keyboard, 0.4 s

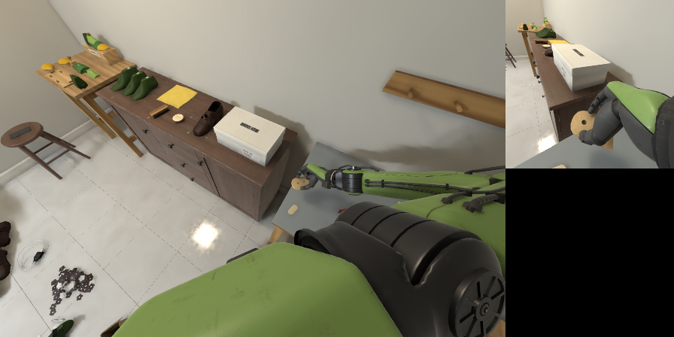R 203 631 329, -40 92 -7, -17 0 99, 24, tips 15 20 124, 16 74 125, 6 44 65, -10 42 58. Base. Head -22 58. Camera 740, 0 85 53, 100 0 0

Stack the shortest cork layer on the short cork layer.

> w1 x15 B 0 0 -10.6
